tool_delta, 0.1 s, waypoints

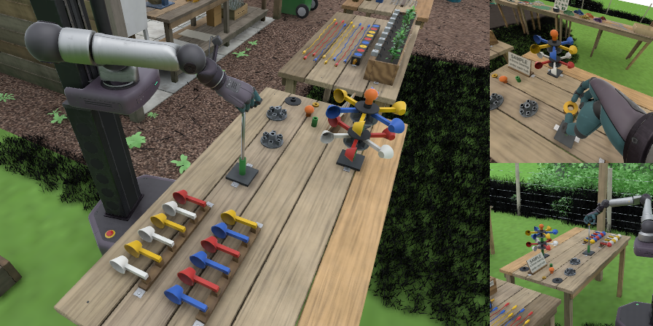R 14 540 882, 17 88 44, 94 -1 -34, 16, tips 17 24 107, 17 64 108, 6 45 64, -10 42 58, -22 41 52. Base. Camera 827, 1 66 75, 100 -2 0

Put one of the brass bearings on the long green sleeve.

R483501496499500502497t499501500i500496498m500499503r500500502l500500502 B500500500
